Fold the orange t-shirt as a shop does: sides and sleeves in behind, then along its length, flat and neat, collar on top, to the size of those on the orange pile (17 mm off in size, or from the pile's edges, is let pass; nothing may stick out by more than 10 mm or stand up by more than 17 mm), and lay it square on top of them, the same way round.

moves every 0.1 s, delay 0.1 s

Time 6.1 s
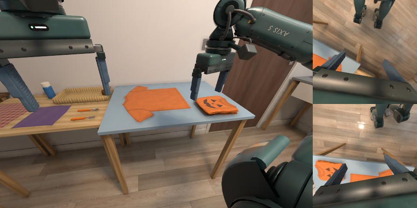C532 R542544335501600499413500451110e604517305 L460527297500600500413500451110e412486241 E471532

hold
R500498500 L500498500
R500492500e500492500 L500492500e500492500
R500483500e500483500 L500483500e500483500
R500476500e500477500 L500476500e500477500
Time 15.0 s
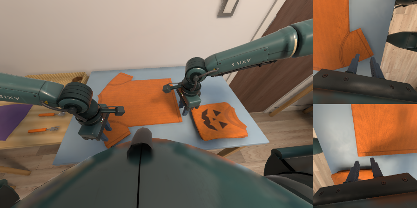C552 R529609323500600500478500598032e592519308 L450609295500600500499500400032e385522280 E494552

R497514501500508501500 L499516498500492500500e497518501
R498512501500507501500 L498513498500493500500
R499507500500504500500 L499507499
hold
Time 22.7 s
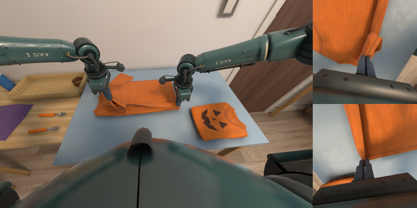C552 R526612337500600500490500599004e588525311 L446598337500600500510500401002e393522288 E494552

R500504505 L498512517
R500504505 L498513516
R500504504 L498513515
R500505504 L499513514
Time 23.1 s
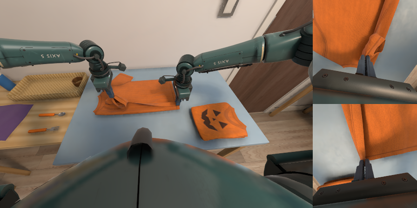C552 R526614339500600500490500599004e587526312 L445603344500600500511500401002e397526292 E494552

R500505504 L499513512
R500505503 L499513511
R499504502501500500500 L499511509
R500503502 L499509507
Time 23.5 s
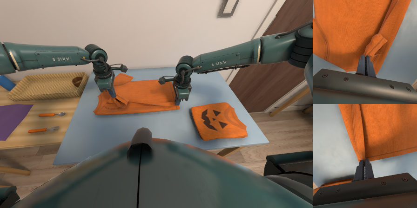C552 R526616341500600500490500599004e587527312 L444609349500600500511500401002e399530294 E494552

L500506504
R500501501 L500502502
hold
hold
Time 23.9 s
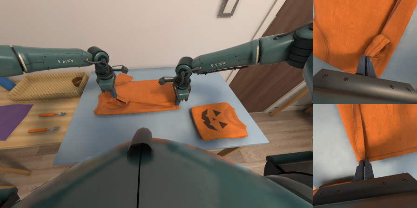C552 R526617341500600501490499599004e586528312 L444610350500600500510500401002e400531295 E494552

hold
L500500500500500501500
hold
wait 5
L499503502e502499501
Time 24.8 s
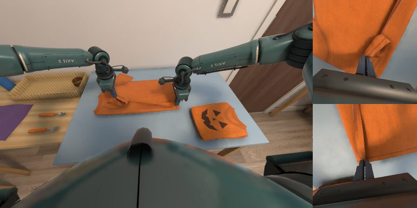C552 R526617341500600501490499599004e586527312 L444610351499600500510500401002e401531295 E494552

R500501501 L499506505e504500502
R500502502499500500500 L499508508
R500503502 L500510509
R500503502 L499511509
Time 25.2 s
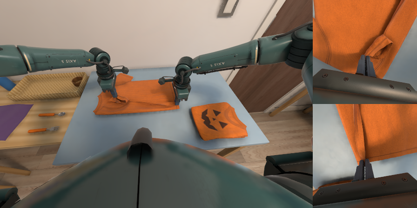C552 R526617342500600500490500600004e586528313 L444613353499600500510500401002e403532297 E494552

R499503502 L499511508
R499503501 L500509508
R500502501500500500514 L500508506500500500515
R500501502 L499504505
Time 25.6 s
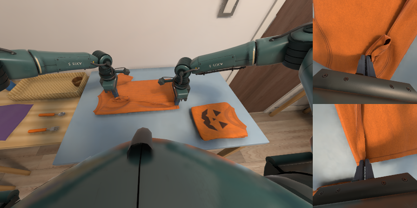C552 R525618343500600500490500599010e585529313 L444617356499600500510500401008e406535298 E494552

R500500503500500500522 L500501504501501500524
R499500504 L500500504
R500500504500500500519 L500500504500500500520
R500501504 L499501504
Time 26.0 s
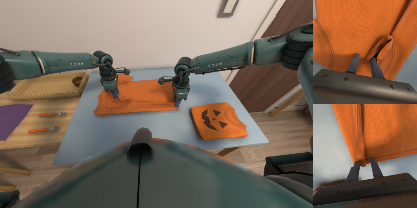C552 R525618344500600500490500599036e585529313 L444618358499600500510500400036e406535299 E494552

R500501503500500500519 L499501503500500500519
R499500503 L500500503
R499500503 L500500503
L500500502
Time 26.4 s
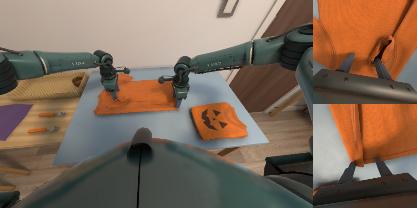C552 R525618346500600500490500599060e584530313 L443618360500600500510500400060e408536299 E494552

hold
hold
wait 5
R500499504502500500500 L500500504502500500500
R500499508504500501500 L500499507503500500500
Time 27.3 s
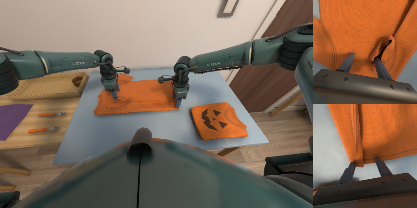C552 R525618346500600500490500599060e584530314 L443618360500600500510500400060e408536299 E494552

R500499511505500501500 L500498510505500500500
R499498512505500501500e498494500 L500498511506500500500
R499498513506500500500e496495501 L499498512506500501500
R498497514507500500500 L499498512506500501500
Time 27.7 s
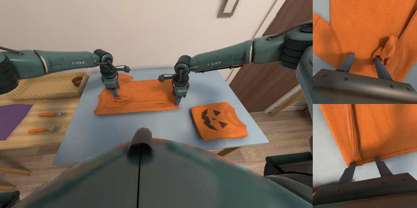C552 R525618350499600507490493599060e584528313 L443617364499600508510508401060e408536299 E494552

R499498513507500501500 L500498512507500500500
R499498512506500501500 L500499511506500500500
R499499510505500500500 L499499510505500501500
R499499509504500500500 L500499508505500501500
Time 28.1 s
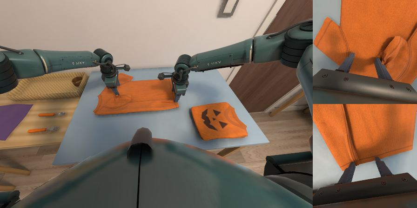C552 R524617356498599516490484598060e583528314 L443616369498599516510516402060e408536299 E494552

R500499506503500500500 L500499505
hold
R500500500
hold
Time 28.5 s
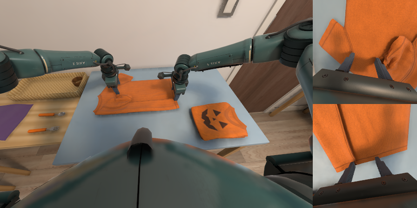C552 R524617358498598520490480598060e583527314 L443616371498598520510520402060e408535299 E494552

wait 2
R500499500499500500500 L501495496498500499495
R499497501498500500500 L502490493495500499485
R499495501497500500500 L501487492494500499500
R500495501497500500490 L501488491494500500486
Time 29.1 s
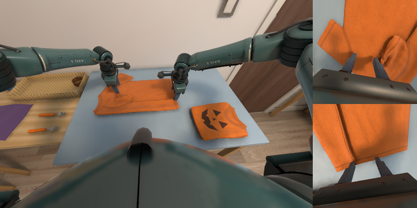C552 R524616358498598518490482598060e583527314 L444613369499599515510515402045e408534299 E494552

R500495501497500500500 L501492488495500500500
R499494502496500500484 L502496485495500500495
R499494502496500500500 L501499484494500499500
R500495502496500500489 L501501484494500499500
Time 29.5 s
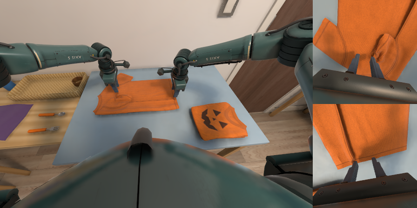C552 R524613358498599512490488599040e582527314 L444610362499600507510507401031e406532298 E494552

R500496502496500499500 L501503485494500499500
R500496501496500499500 L502505488495500500500
R500496501496500500500 L501507494
R500497501496500500500 L501508497
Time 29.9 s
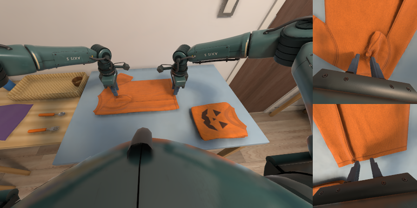C552 R524611359499600506490494599030e581527315 L445612358500600500510500400031e406533298 E494552

R500498502496500499500 L500509499
R500498501496500499500 L500510500
R500498501497500500500 L500510501
R500499501498500500500 L500508500
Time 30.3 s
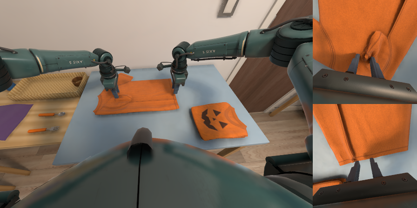C552 R524610359500600501490499599030e579528315 L445616358500600500510500400031e406535298 E494552

hold
hold
hold
hold
L500500501499500500489
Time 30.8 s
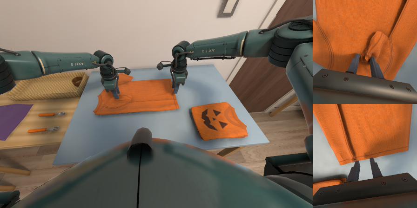C552 R523610360500600500490500599030e578528315 L445617357500600500510500400031e406536299 E494552

L499500501499499500479
hold
hold
L500500500500500500497
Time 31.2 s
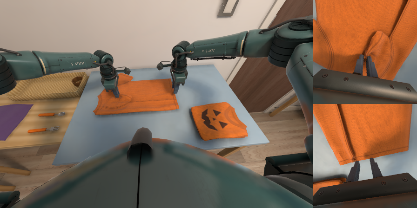C552 R524610360500600500490500599030e578528315 L444617358500600499511499401010e407536299 E494552

L500500500500500500495
L500500500500500500505
hold
hold
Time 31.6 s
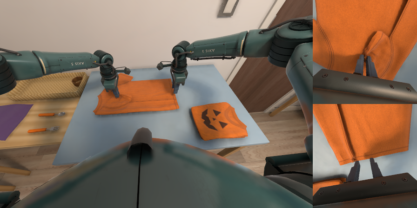C552 R524610360500600500490500599030e578528315 L444617358500600499511499401010e407536299 E494552

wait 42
L500500500500500500495
L500500500500500500495
hold
hold
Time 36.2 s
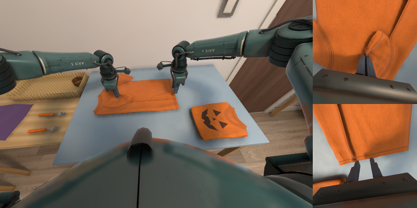C552 R524610360500600500490500599030e578528315 L444617358500600499511499401003e407536299 E494552

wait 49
L500498502
L499496505
L499495508
L499496509
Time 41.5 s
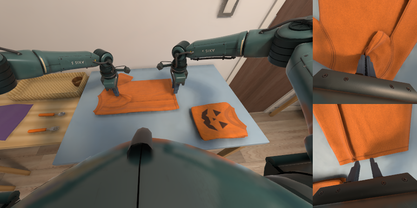C552 R524610360500600500490500599030e578528315 L444616359500600499511499401003e407536299 E494552

L498497510
L497498511
L497499511
L498500509
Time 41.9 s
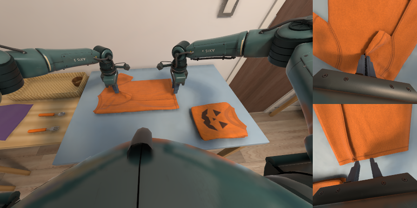C552 R524610360500600500490500599030e578528315 L443615363500600499511499401003e410537300 E494552

L500501505
L500501502
hold
hold
hold
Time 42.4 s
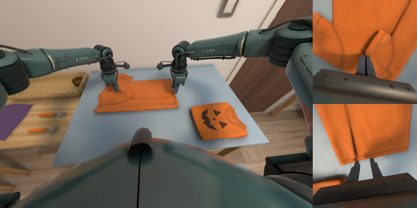C552 R524610360500600500490500599030e578528315 L443615365500600499511499401003e412538301 E494552

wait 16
R498499499 L500502501501501500500
R495499497 L500504501
R493499495 L500505501
R493500494 L499504502500500500512
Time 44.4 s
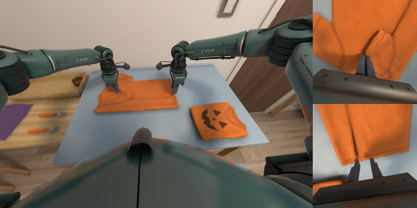C552 R522610359500600500490500599030e578528315 L443616365500600500510500400003e412538301 E494552

R492500494 L500503503
R492501494 L500501504501500500521
R491501494 L500498504
R491501493 L499495504500500500500
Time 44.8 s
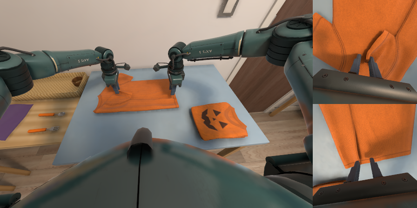C552 R519610356500600500490500599030e577528316 L443617367500600501510501400027e413539301 E494552

R491501493 L500491504
R492502493500500500494 L500488503
R492503494 L499487498
R492503494500500500488e497502501 L498489492e491487496
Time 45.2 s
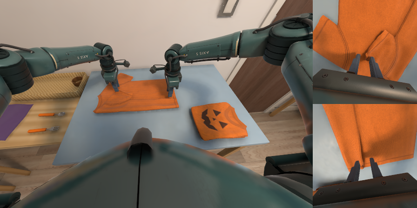C552 R516611353500600500490500599025e575528316 L443613368500600500510500400028e413538302 E494552

R492503494e495498501 L498491487
R493504494500500500494 L499492484500500500492
R494505495 L498496481
R494505496500500500496 L498498478500500500484
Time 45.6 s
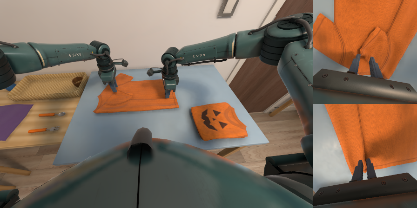C552 R512613351500600500490500599012e573528317 L442610361500600501510501400020e406532299 E494552

R495504497 L499502476
R495504497 L499505474499500500496
R496505497 L498509473
R497505497 L499511474
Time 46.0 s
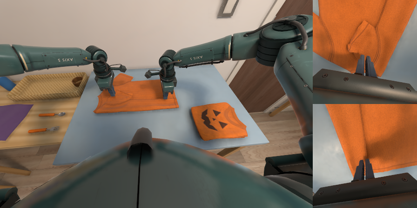C552 R510615349500600500490500599005e571529317 L441612351500600500510500400005e399531294 E494552

R498504498 L499512476
R498503499 L499512479
R499502499 L499508487
hold
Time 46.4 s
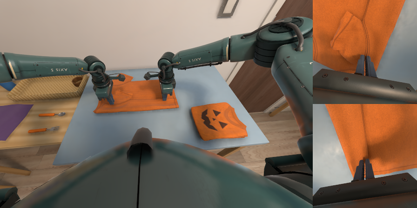C552 R509616349500600500490500599005e570530317 L441616342500600500510500400005e395531291 E494552

hold
L500500500
hold
R500502500 L500502500
R500504500 L500504500
R500507500 L500506500
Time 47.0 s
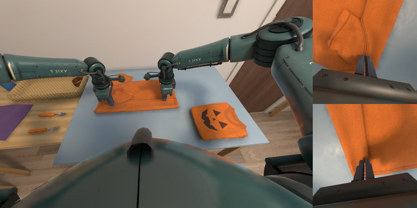C552 R509616349500600500490500599005e570530317 L441616342500600500510500400005e395531291 E494552

R500507500 L500506500
R500506500 L500506500
R500505500 L501505500
R500503499 L501502498500500499500
